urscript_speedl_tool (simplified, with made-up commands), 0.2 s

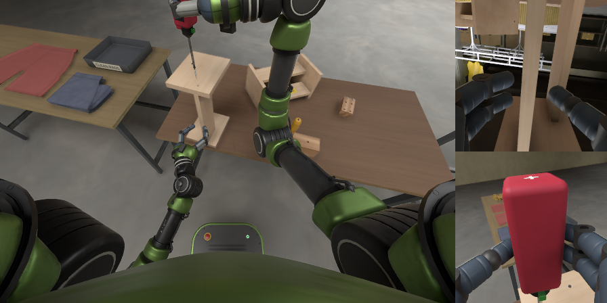R -97 144 451, -79 15 59, 60 -1 80, 35, tips 0 -22 141, 12 30 148, -12 30 148. L -118 532 405, 35 0 94, -94 0 35, 34, tips 0 26 146, 12 -25 146, -12 -25 147. Base. Head 0 60. Camera 700, 0 87 50, 100 0 0

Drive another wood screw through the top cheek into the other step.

right: speedl(in_tool([-0.033, -0.003, 0.002, 0.00, 0.00, 0.00]), a=5)
right: rq_move(214)
right: set_thumb([0.000, 0.000, 0.000])
right: set_index([0.000, 0.000, 0.000])
right: set_middle([0.000, 0.000, 0.000])
left: speedl(in_tool([0.000, 0.000, 0.000, 0.00, 0.00, 0.00]), a=5)
left: rq_move(186)
left: set_thumb([0.000, 0.000, 0.000])
left: set_index([0.000, 0.000, 0.000])
left: set_middle([0.000, 0.000, 0.000])
set_base([0.000, 0.000, 0.00])
set_head([0.00, 0.00])
